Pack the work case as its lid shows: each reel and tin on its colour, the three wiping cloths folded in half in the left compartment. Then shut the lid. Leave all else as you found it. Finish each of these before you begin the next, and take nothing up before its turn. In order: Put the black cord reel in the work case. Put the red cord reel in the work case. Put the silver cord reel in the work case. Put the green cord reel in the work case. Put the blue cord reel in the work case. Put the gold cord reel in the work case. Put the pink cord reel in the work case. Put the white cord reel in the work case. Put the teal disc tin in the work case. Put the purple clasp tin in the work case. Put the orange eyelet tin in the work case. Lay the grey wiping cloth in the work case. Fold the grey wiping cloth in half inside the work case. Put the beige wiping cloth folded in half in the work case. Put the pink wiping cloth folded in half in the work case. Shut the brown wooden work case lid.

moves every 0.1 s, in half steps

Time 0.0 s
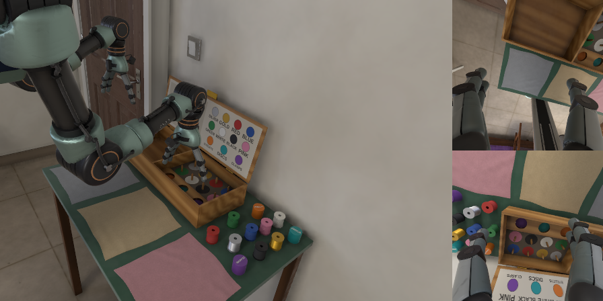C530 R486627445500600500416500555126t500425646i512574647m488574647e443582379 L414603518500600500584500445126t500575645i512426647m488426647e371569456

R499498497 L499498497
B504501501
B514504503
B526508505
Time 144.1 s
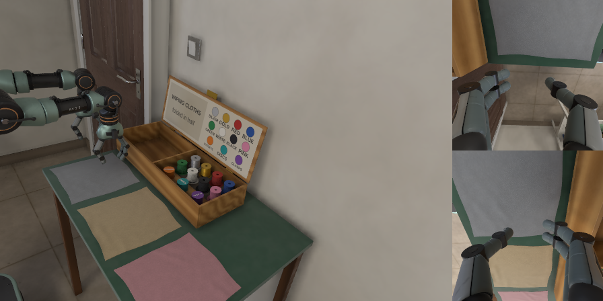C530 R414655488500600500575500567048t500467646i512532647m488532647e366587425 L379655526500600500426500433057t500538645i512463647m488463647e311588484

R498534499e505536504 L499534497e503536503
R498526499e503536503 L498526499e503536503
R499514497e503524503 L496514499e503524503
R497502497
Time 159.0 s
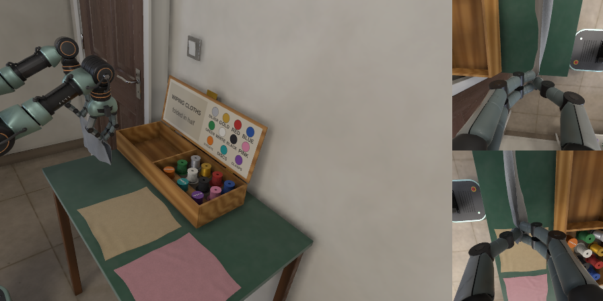C530 R415623475496598517575491566000t500481643i512496644m488495644e366595411 L381623513516598494426508434000t500517644i512504644m488504645e312595472

hold
hold
hold
hold
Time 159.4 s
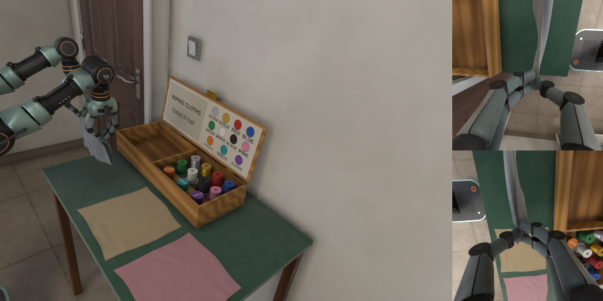C530 R415623475496598517575491566000t500481643i512496644m488495644e366595411 L381623513516598494426508434000t500517644i512504644m488504645e312595472

hold
hold
hold
hold
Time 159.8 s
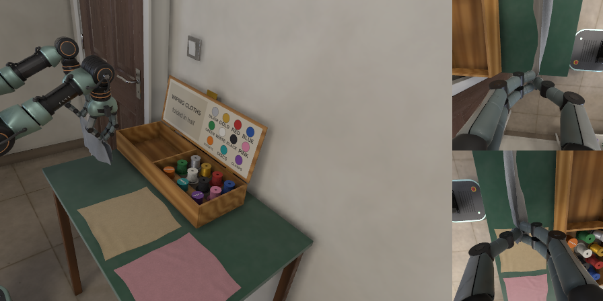C530 R415623475496598517575491566000t500481643i512496644m488495644e366595411 L381623513516598494426508434000t500517644i512504644m488504645e312595472

hold
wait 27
B504500500
B513499500
B525499500
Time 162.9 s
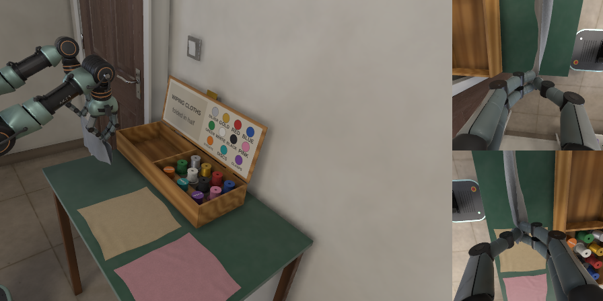C530 R416622476496598517575491566000t500481643i512496644m488495644e368595412 L382622514517598494426509434000t500517644i512504644m488504645e314595474

B536499500
B544498501
L503502503 B550498501
B553498501
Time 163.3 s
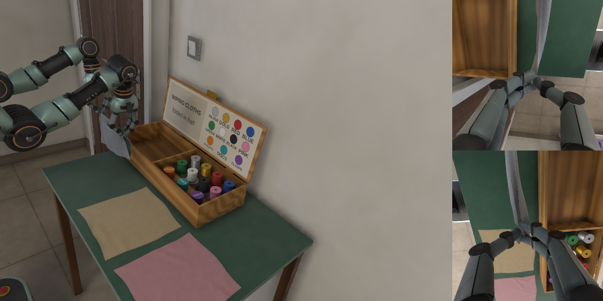C530 R428623486496598517575492566000t500481643i512496644m488495644e382595424 L395623525516598494426508434000t500517644i512504644m488504645e328595486

B552498500
B548498500
B543499500
B534499501
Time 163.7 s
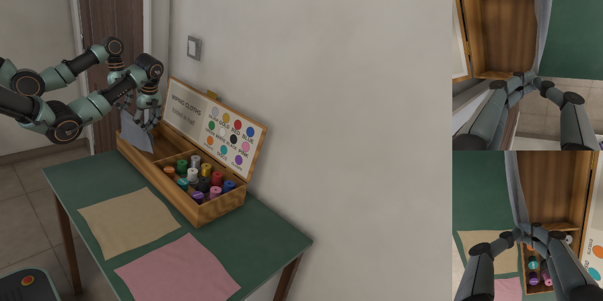C530 R447623502496598517574492566000t500481643i512496644m488495644e398596438 L413623540516598494426508434000t500517644i512504644m488504645e344595499

B524499501
B512499500
hold
L492494493501500498500
